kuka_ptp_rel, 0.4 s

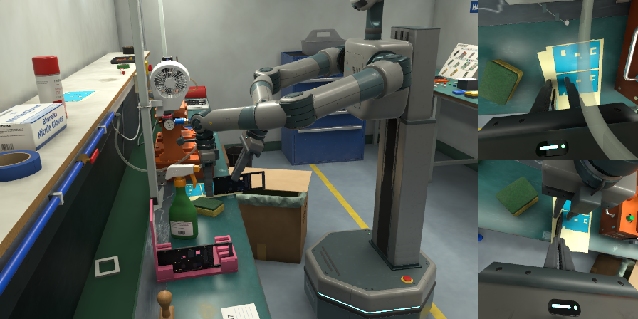R joints 82 -20 -98 64 60 -87 81, 636 236 66, 42 -11 -90, 6 -99 15, 5. L joints 80 28 -93 67 86 -80 44, 733 228 13, -1 -1 -100, 8 -100 1, 34. Torso joints 630. Base. Camera 784 1658 632, -11 -94 -33, -99 13 -3

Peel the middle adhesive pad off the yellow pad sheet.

R: PTP_REL {A1 -0.01, A2 -0.03, A3 0.01, A4 -0.14, A5 0.03, A6 0.04, A7 -0.11}
R: GRIP(0.0)
L: PTP_REL {A1 -0.01, A2 -0.06, A3 0.02, A4 -0.17, A5 0.03, A6 -0.02, A7 -0.11}
